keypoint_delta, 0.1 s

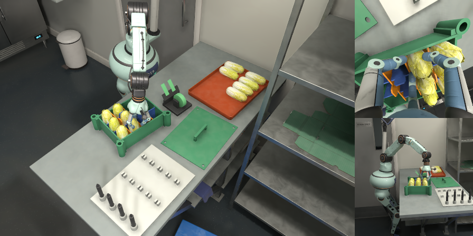R -193 1037 909, -14 99 -9, -99 -13 11, 43, tips 0 -25 144, 29 12 145, -29 12 145. Base. Camera 1152, 0 74 67, 100 -1 0

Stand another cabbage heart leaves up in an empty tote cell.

R500503499486498502516502498t500498500i494500500m507500498 B500500500
